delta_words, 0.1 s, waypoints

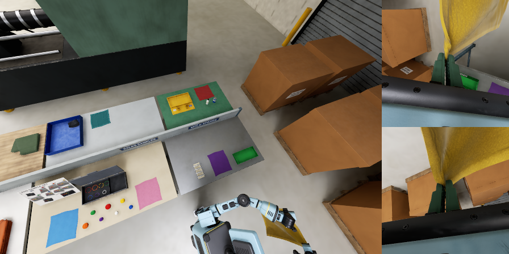R 982 1259 -398, 58 78 22, -21 -11 97, 4. L 894 1260 -165, 58 79 20, -80 60 -2, 5. Base. Camera 1829, 5 90 44, 100 -6 0

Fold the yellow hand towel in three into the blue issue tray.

R right 3 down 2 away 1 tipleft 1 open 2 L right 3 down 2 away 1 tipleft 1 open 2 B533500500
